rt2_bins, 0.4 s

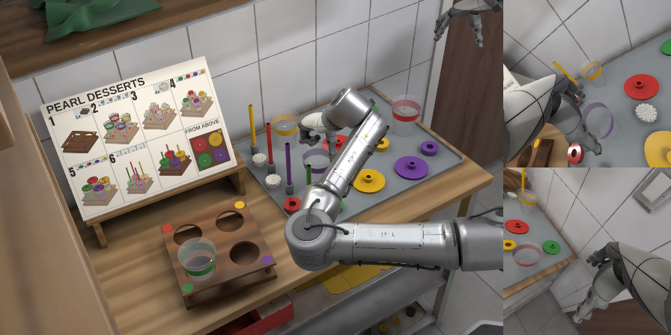R 674 -273 246, 0 0 -100, 94 34 0, 104, tips 9 -10 133, 25 112 135, 6 113 135, -11 113 131. L 660 253 125, 0 0 -100, -98 -17 0, 69, tips 9 7 134, 16 -109 135, 7 -47 80, -11 -44 71. Base. Camera -221 953 1112, 64 -36 -68, -55 -83 -8

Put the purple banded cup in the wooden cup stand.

0 128 128 128 128 128 128 0 128 128 128 128 128 128 128 128 128 128 128 128 128 128 109 128 128 128 85 128 128 128 128 128 128 128 128 128 128 128 128 128 128 128
